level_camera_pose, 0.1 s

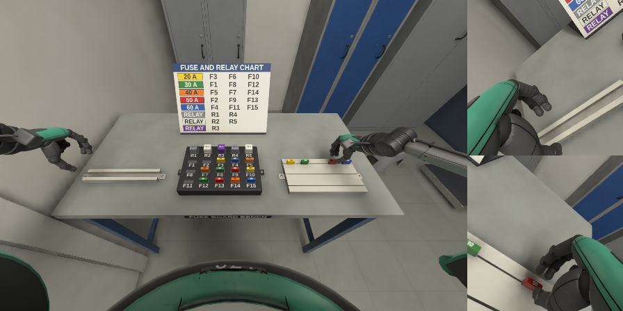R 398 492 400, 1 100 2, 1 -2 100, 18, tips 15 30 124, 24 64 125, 6 64 125, -10 40 66, -21 39 60. L -447 371 296, 0 100 0, -1 0 -100, 47, tips 15 -15 124, 24 -78 126, 7 -78 125, -10 -40 66, -22 -39 60. Base. Head 0 49. Camera 555, 0 77 64, 100 0 0
R599623350501600502501498600018t500500500i500500500m500500500r500500500l500500500 L388593324500600500499500400047t500500500i500500500m500500500r500500500l500500500 B500500500 E500500

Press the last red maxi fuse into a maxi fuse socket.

R599626350501600502501498600018 Lr500500499
